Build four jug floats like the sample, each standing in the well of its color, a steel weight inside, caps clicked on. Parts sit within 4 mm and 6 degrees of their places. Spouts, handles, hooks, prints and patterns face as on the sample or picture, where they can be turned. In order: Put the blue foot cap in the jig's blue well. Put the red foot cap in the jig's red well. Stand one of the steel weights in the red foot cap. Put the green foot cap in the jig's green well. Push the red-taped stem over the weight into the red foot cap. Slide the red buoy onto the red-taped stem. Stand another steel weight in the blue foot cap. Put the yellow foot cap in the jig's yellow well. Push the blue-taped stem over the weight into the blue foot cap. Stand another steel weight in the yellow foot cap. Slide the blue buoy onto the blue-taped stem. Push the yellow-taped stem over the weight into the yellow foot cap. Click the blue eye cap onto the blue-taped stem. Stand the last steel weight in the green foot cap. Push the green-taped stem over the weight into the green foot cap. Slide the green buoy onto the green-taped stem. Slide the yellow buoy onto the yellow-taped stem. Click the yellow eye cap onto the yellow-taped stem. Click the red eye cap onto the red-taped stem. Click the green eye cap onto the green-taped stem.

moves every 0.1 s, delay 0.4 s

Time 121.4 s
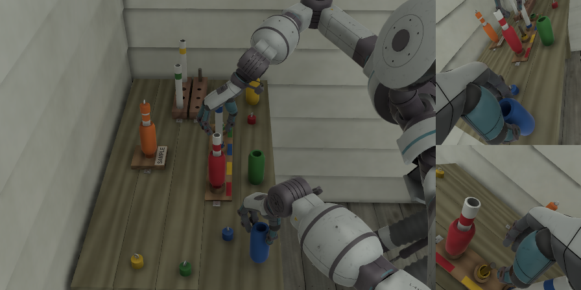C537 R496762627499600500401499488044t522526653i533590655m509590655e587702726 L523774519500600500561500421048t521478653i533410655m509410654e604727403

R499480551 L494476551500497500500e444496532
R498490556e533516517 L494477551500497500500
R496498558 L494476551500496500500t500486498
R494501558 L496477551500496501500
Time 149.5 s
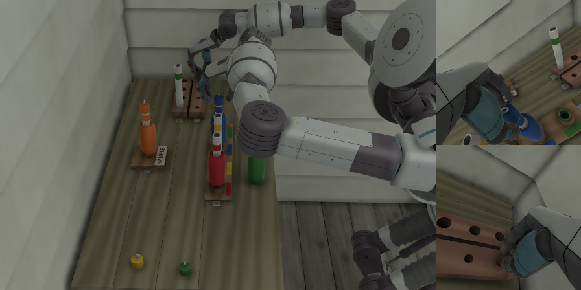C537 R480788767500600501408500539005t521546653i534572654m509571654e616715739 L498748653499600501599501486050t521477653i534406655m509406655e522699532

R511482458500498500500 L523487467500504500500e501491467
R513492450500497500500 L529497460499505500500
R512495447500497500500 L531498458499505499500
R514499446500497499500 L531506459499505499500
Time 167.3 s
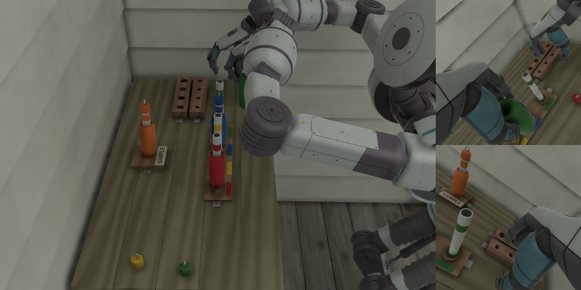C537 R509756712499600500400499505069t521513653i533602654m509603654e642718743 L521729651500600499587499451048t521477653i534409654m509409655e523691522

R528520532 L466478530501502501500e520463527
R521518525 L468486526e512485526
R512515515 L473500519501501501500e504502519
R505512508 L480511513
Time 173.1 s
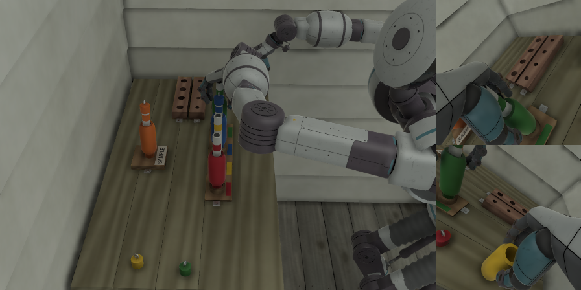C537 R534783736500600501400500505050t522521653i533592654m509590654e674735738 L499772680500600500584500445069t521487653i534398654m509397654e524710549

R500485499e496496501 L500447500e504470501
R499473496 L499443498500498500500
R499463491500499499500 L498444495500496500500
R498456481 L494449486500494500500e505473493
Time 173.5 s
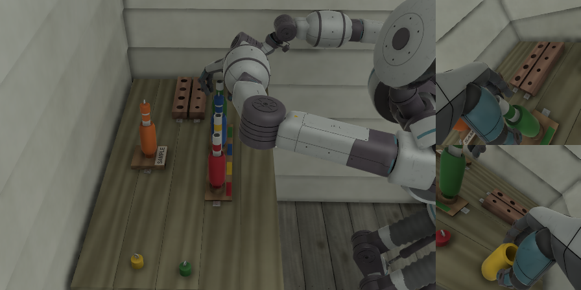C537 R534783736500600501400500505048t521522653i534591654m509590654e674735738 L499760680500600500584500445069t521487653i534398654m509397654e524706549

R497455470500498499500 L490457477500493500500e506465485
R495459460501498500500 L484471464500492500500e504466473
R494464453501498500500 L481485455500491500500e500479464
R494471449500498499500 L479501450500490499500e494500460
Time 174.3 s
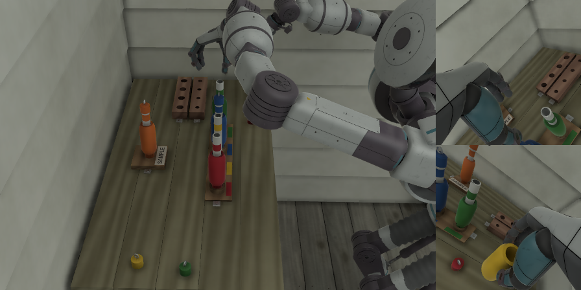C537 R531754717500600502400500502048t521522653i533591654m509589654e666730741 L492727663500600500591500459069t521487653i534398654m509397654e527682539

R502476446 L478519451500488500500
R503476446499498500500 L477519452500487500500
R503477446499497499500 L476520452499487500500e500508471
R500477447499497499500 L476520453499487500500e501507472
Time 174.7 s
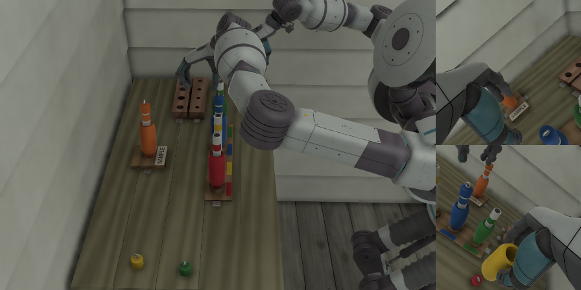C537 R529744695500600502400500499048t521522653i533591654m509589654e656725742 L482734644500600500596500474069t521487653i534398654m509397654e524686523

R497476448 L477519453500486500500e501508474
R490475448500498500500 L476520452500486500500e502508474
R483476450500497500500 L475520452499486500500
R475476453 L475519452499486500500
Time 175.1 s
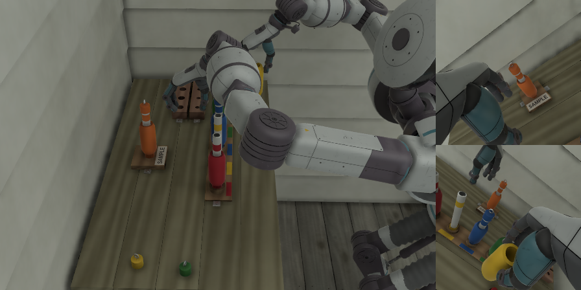C537 R529735673500600501400500496048t521522653i533591654m509589654e643717743 L472742624500600500600500492069t521487653i534398654m509397654e523690509

R470476457499498500500e450465480 L476519453500486500500e504510478
R464477460499498500500e450469477 L477519452500486500500e504509477
R461479463499498500500e451473474 L478520451500487500500e503509478
R459483465500498500500 L480520451499487500500e504510479
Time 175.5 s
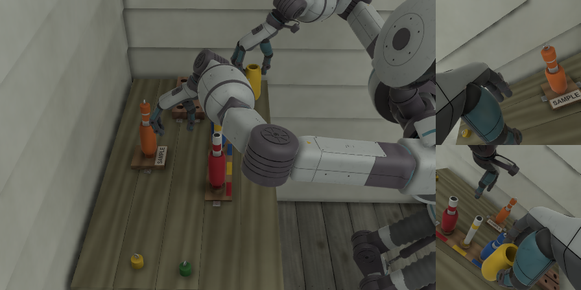C537 R524724652500600501400500492048t521522653i533591654m509589654e624702740 L461750604500600500599500512069t521487653i534398654m509397654e524694498

R460488467 L481520450499487500500e505511478
R466499472500499501500 L484519450500487501500e506510477
R475509480 L486519449500487501500e507510476
R486512490 L488518449499488500500e508509476
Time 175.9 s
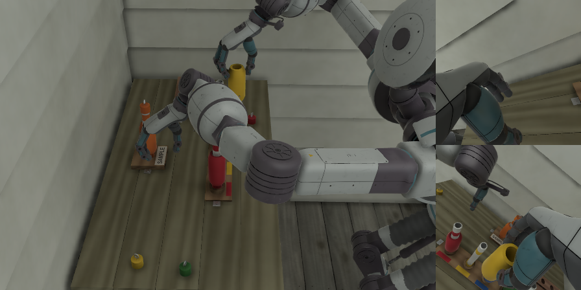C537 R508715636501600501401501490048t521522653i533591654m509589654e603689731 L451758585501600500595499531069t521487653i534398654m509397654e525698488

R495511497499499501500 L489519448499488500500e508510477
R500507500 L491519448500489500500e508511477
L492519448500489500500e510509476
L494522448500490500500e509511478
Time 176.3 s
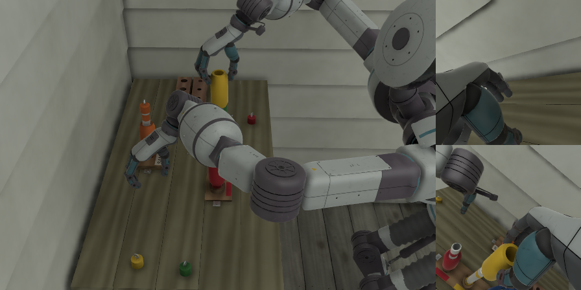C537 R495716626501600501401501489048t521522653i533591654m509589654e588682721 L444766564500600501588500548069t521487653i534398654m509397654e527702478

L493523449499491500500e511511477
L494526452499492500500e510514479
L494528456500492500500e509514482
L496527466500494500500e506512488
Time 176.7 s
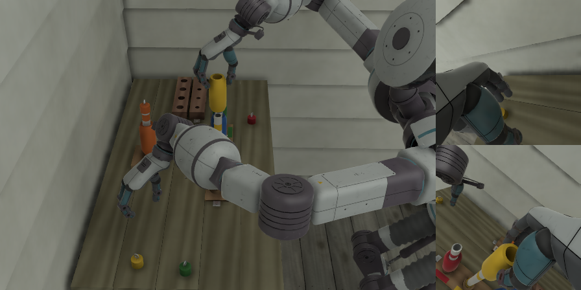C537 R495718625501600500401501488048t521522653i533591654m509589654e587683721 L439774542501600500579499561069t521487653i534398654m509397654e531707468

R500500500 L497525477500496501500
L499520488499497501500
L499514495
L499506500
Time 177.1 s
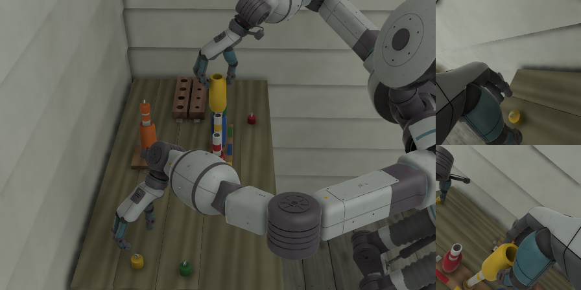C537 R495718625500600500401500488048t521522653i533591654m509589654e587684721 L436785523501600501571499570069t521487653i534398654m509397654e534712459

hold
hold
hold
R500504500 L500501500t500496500i500504500m500503500
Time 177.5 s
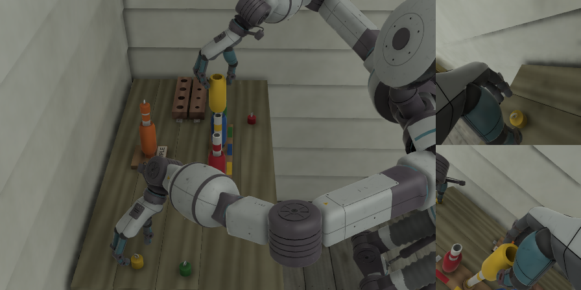C537 R495718625500600500401501488048t521522653i533591654m509589654e587683721 L435793519500600500569500573069t521487653i534397654m509397654e535716457

R500508501 Lt500492500i500507500m500507500
R500512501500500501500 Lt500494500i500505500m500510500
R501513501499500501500 Lt500496500i500505500m500505500
R501511500 Lt500497500i500505500m500504500
R500507500 Lt500497500
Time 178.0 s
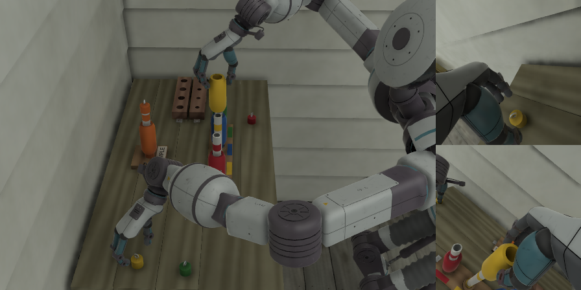C537 R495719625500600500401500488048t521522653i533591654m509589654e587684721 L435793519500600500569500573068t521486653i534398654m509398654e535716458

R500506500 Lt500496500
R500507500
R500506500 Lt500499500
Lt500498500i500501500
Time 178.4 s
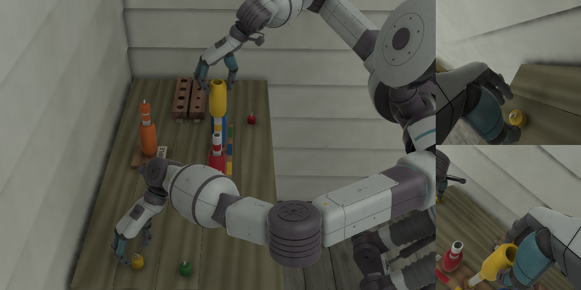C537 R495724626500600500401499488048t521522653i533591654m509589654e588685723 L435793519500600500569500573053t521480653i534406654m509406654e535717458

Lt500494499i499504500m500503500
Lt500499500i499500500m500501500
R500500500 Lt500501500i500499500
R500505500
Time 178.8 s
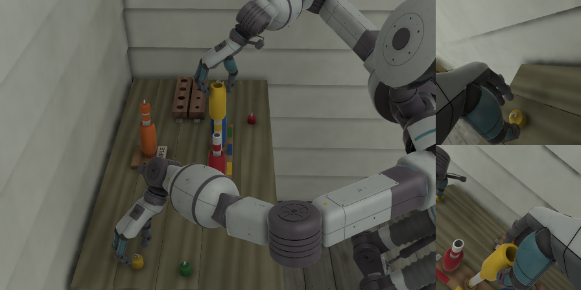C537 R495726625500600500401499488048t521522653i533591654m509589654e588686723 L435793519500600500569500573048t521476653i534408654m509408654e535717458

R500511500 Lt500502500
R500523500
R500532501e498513502
R500540501e498518504
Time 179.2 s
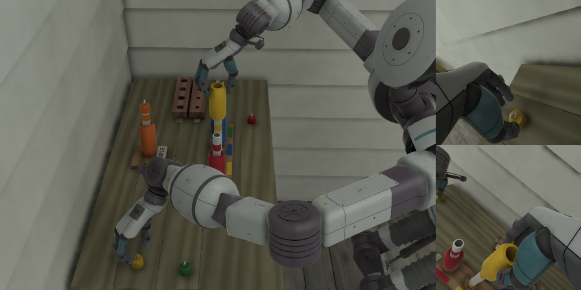C537 R495726625500600500401499488048t521522653i533591654m509589654e588686723 L435793519500600500569500573045t521474653i533409654m509409654e535717458

R500544500500501500500e497517503
R500545500e497517503
R500544500e498518504
R500544500e497519503
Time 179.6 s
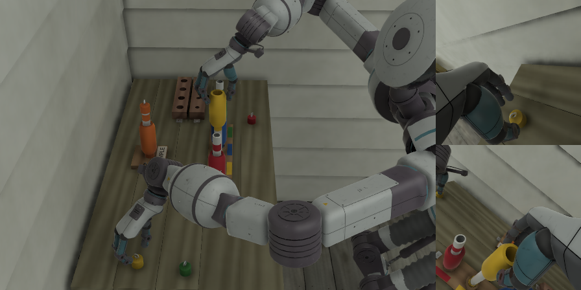C537 R495735625500600500401500488048t521522653i533591654m509589654e588689724 L435793519500600500569500573047t521476653i534408654m509409654e535717458

R500544500
R500538500 L500500500
R500533500
R500522500
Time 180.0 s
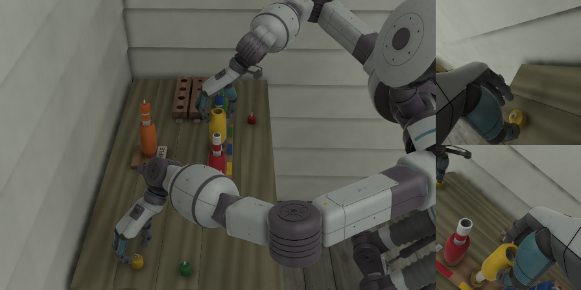C537 R495753625500600500401500488048t521522653i533591654m509589654e587697725 L435793519500600500569500573047t521476653i534408654m509409654e535716458

R500514500
R500505500
Rt502513498i500495499m499493498
R500500500
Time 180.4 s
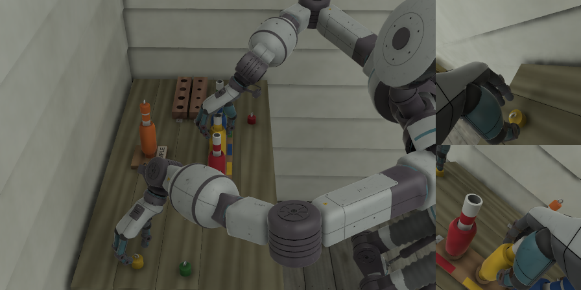C537 R495769626500600500401500488048t521522653i533591654m509589654e585702725 L435793519500600500569500573047t521476653i534408654m509409654e535717458

hold
Rt500510499i500496500m500494499 Lt500498500i500501500m500501500
R500499500t500503500i500499500m500498500 L500504500t500495500i500505500m500504500
Rt499500500i499500500m500501500 L500509500
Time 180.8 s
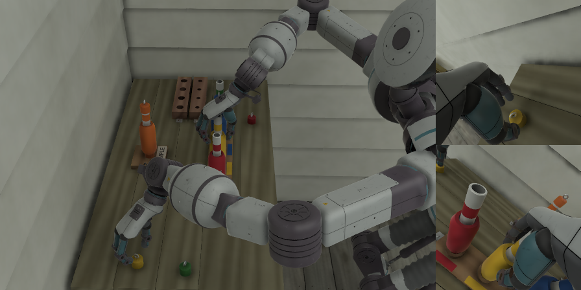C537 R495773625500600500401500488048t521522653i534591654m509589654e585703725 L435793519500600500569500573047t521476653i534408654m509409654e535717458

Rt500499500i500501500 L501516500t500496500i500505500m500504500
Rm500501500 L500520500t500496500i500505500m501504500
Rt500499500i500501500m500501500 L500520500t500496500i500505500m501504500e499506502
Rt500497500i500503500m500503500 L500515500t500496500i500505500m500504500
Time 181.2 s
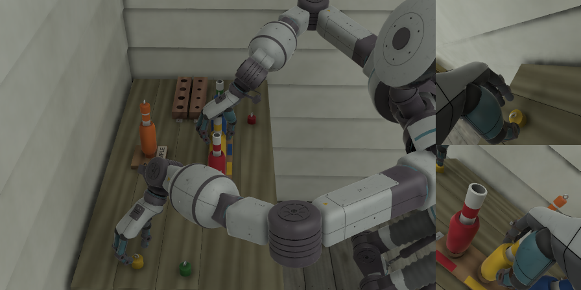C537 R495773625500600500401500488049t522522653i534591655m508589655e585703725 L435793519500600500569500573044t521474653i534410654m509410654e535717458

Rt500493500i500507500m500509500 L500507500500500500500t500496500i500505500m500504500
Rt500492500i500509500m500511500 Lt500496500i500505500m500504500
Rt500495500 Lt500500499i500501500m500499500
Rt499499500 Lt501491498i499504499m500503499
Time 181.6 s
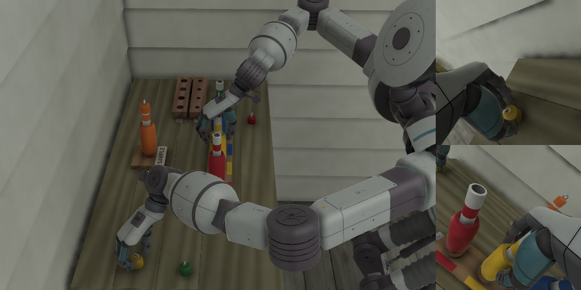C537 R495773625500600500401500488052t522520653i534592655m508591655e585703725 L435801519500600500569500573033t522469653i534417655m509415654e535720458

Lt502481495i499508497m499507497
Lt503474492i498511496m499511496
R500499500 L500500499i498511496
R500494500 L500495500t503476493i498512497m500511497
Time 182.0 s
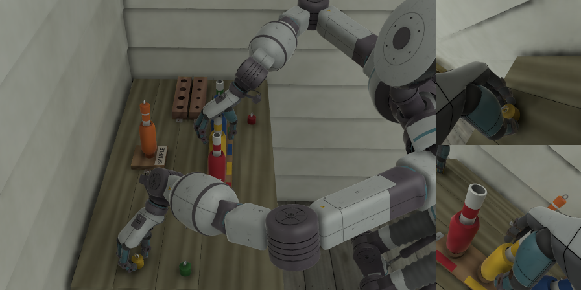C537 R495773625500600500401499488069t522512653i534601655m508602655e585703725 L436802519500600500569500573028t521468653i534420655m509418654e534721459

R500487500m501500500e502498501 L501489502m500511496
R500475500e503494501 L504481511500502500500i498513496
R500464500e504489501 L509476521500504500500
R500453500e504482499 L514471533500506500500
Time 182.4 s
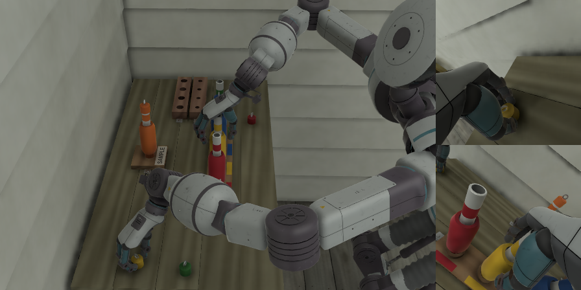C537 R495773626500600500401500488069t521513653i534602655m508603655e585703725 L436803519500600500569500573024t521464652i534420654m509419654e534721459

R501449500e504480498 L517471540500508500500
R504451501500501500500e505481498 L519470545500510499500
R509458503500502500500e509483501 L519471547500511499500
R522469510500505499500e516490506 L519472547500511499500
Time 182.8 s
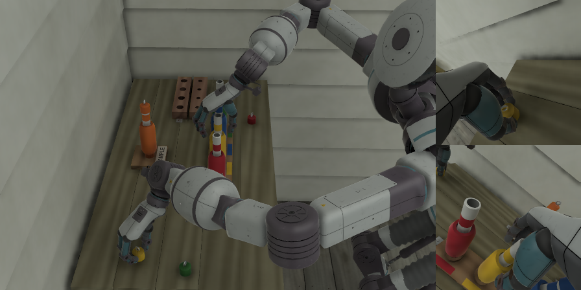C537 R495763626499600500401499488069t521513653i534602655m509603655e586701725 L437796523500600500571500571024t521465653i534421654m509419654e534718459

R535477516501508499500e524495512 L518473547500512500500
R545487520501510500500e530503516 L517472548500513500500
R549494523501511500500 L517472548501513500500
R547499529501512499500 L516473548501513499500e493485519
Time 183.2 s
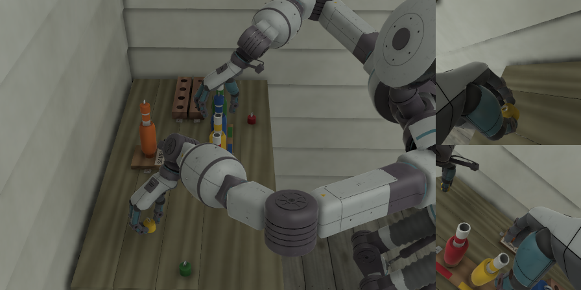C537 R497744626499600499401499490069t521513653i534602655m509603655e589693725 L445784540500600500579500561024t521465653i534421654m509419654e533711462

R542500536501513499500 L515473548500513499500e493483521
R530501545500513499500 L515473549500514500500e494484521
R518502552500513499500 L516473548500514500500e494487521
R506505555501513499500 L517473547500514500500e495486520
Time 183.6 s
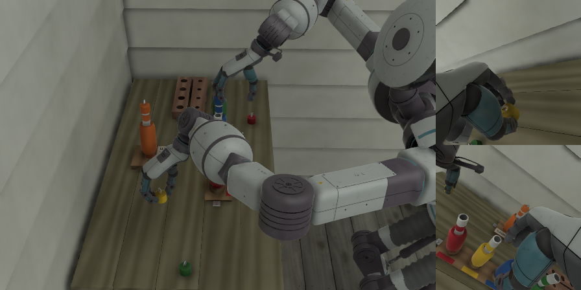C537 R513737633499600500400499503069t521513653i534602655m509603655e601693731 L453773559499600500589501546024t521465653i534421654m509419654e530706469

R498510554501512499500 L518472546501514499500e495486522
R495518552501511499500 L521472544501514499500e496486521
R498528548501509499500 L524474543500513500500e497487519
R500535543501506500500 L528472542500513500500e498484520
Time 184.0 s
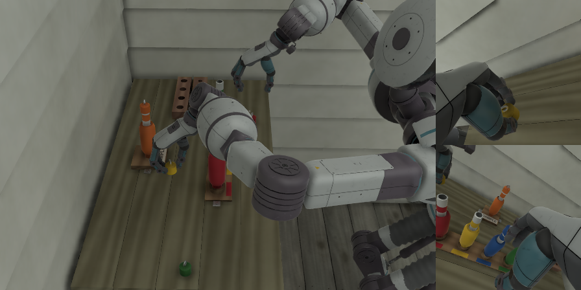C537 R527737650499600500402499521069t521513653i534602655m509603655e619701739 L460761579500600499596501528024t521465653i534421654m509419654e528699478

R502541539501504501500 L531472540500512500500e499484518
R503545534 L533473539501511500500e499486518
R503547531 L534474537501511500500e499486521
R503549528 L534479535500510499500e499487522
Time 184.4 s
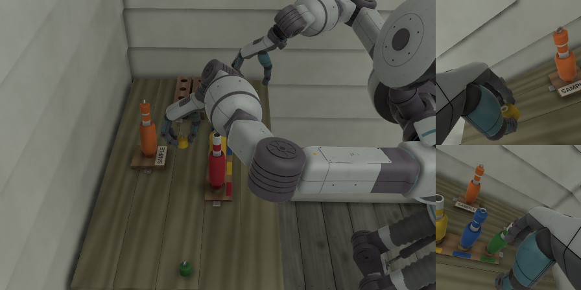C537 R527744671501600500407500536069t521513653i534602655m509603655e633711742 L470750597500600499600500508024t521465653i534421654m509419654e526693487

R504549527 L533485533500508499500e499489522
R504549524 L527495528500506499500e498495519
R503548521 L521506521500504500500e498499514
R501541515 L511511511501503500500
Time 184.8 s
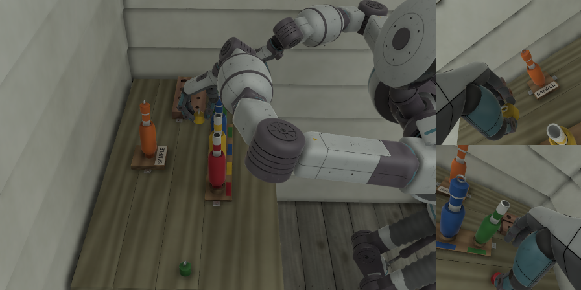C537 R529762686500600501408500539069t521513653i534602655m509603655e647721743 L484739613499600500600501491024t521465653i534421654m509419654e526687495

R501534509 L504511504
R501523504 L500507499
R501515502 L500503499500500499500
R500506501
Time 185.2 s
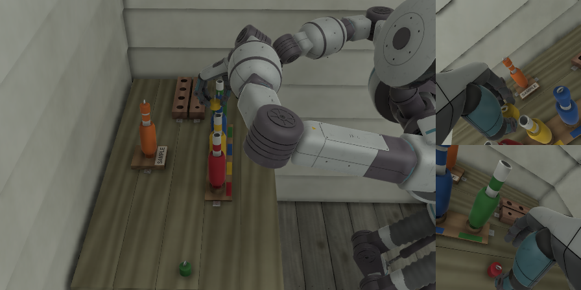C537 R531782696500600501408500539069t521513653i534602655m509603655e656726742 L496736625500600499598500482024t521465653i534421654m509419654e526684503

R500502500
hold
Lt504477493
hold
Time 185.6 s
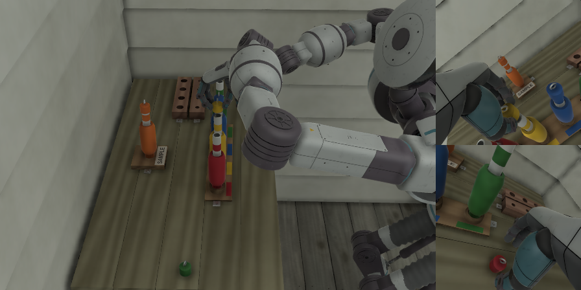C537 R531793699500600501408500539069t521513653i534602655m509603655e658727742 L497739625500600500598500481024t521465653i534421654m509419654e525686503

hold
Rt500504500i500496500m500496500 L500503500500499501500
R500501500t500507500i500493500m500493500 L501507500500498502500
Rt500510500i500495500m500495500 L501510500
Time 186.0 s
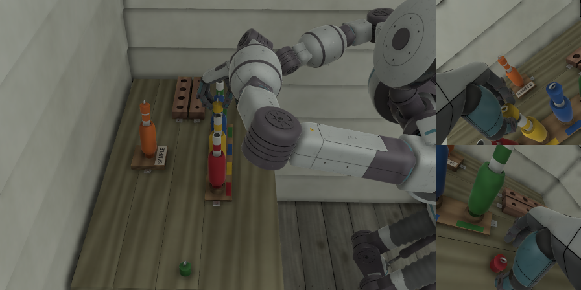C537 R531793699500600501408499539069t521513653i534602655m509603655e658727742 L497739625500600500598500481024t521465653i534421654m509419654e525686504

Rt500504500i500495500m500495500 L501510500501498501500
Rt500503500i500495500m500495500 L500508500501499501500
Rt500498500i500499500m500499500 L500507500
Rt501506499i500497499m500497499 L500507500
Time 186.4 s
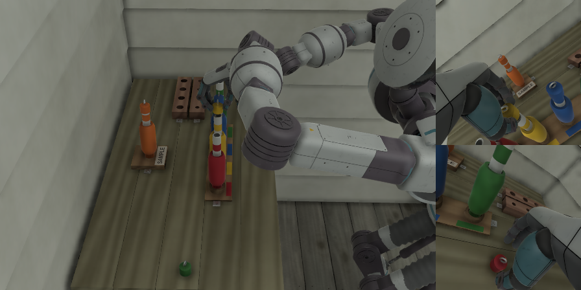C537 R531793699500600501408499539060t521518653i534597655m509598655e658727742 L497741625499600500598501482024t521465653i534421654m509419654e525686504

Rt500501500i500499500m500498500 L500508500
Rt500501500m500499500 L500510500
Rt500509499i499495500m499495499 L500512500e499504499
Rt500501500i500499500m499500500 L500513500e499503502
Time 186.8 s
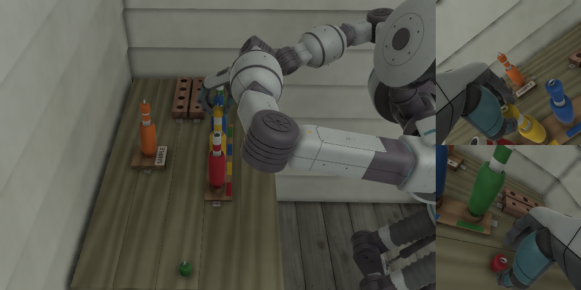C537 R531793699500600501408499539053t521521653i534593655m509594655e658727742 L497744625498600501599502483024t521465653i534421654m509419654e524688504

Ri500501500m500501500 L500512500
L500511500
L500513499
L500515500
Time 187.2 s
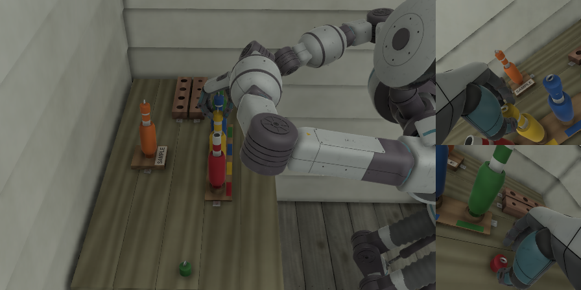C537 R531793699500600501408499539042t522527653i533590654m509590654e658727742 L497749625498600501599502483024t521465653i534421654m509419654e524690504

L499517500t503476493
L499517500
L499516500
hold
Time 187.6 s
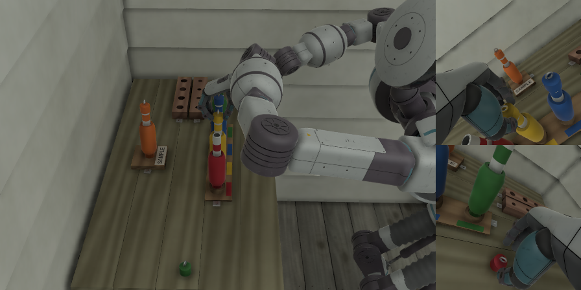C537 R531793699500600501408499539047t521525653i534592655m509592654e658727742 L497750625497600501599503483024t521465652i534421654m509420653e524691504

hold
hold
hold
R497502501
R496503501
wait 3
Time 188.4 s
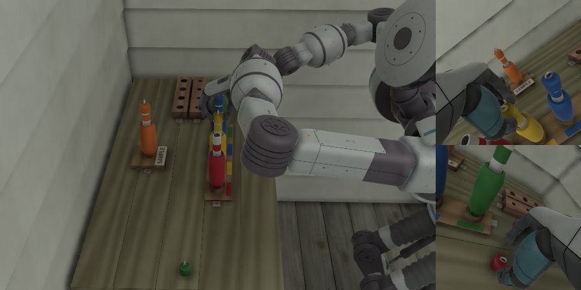C537 R531793699500600501408499539047t521525653i534592655m509592654e658727742 L497751626497600501599503483024t521464652i534421654m509420653e523692504

R499505501t500502500i500497500m500498500 L499508500t502485496i499507498m500506498
R499510500t500504500i500495500m500496500 L499501500t500498500i500501500m500501500
R498517500t500504500m500496500 L499501500t500501500i500499500m500500499
R499521500t500504500i500495500m500496500 Lm500500499
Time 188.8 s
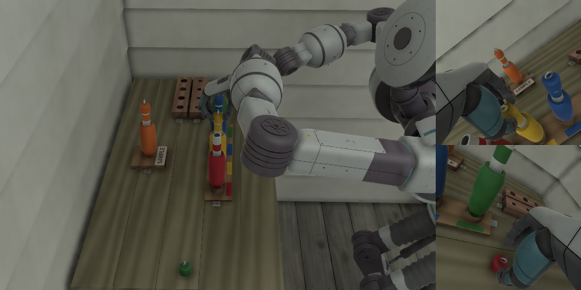C537 R531793699500600501408499539047t521525653i534592655m509592654e657727742 L497751626497600501599503483024t521464652i534421654m509420653e523692504

R500519501t500503500i500495500m500496500 Lt500500499
R500515500t500503500i500495500m500496500 Lt500501500i500499500m500499500
R500508500t500503500i500495500m500496500 Lt500504500i500496500m500496500
Rt500504500i500495500m500496500 Lt501509500i500490500m500490501
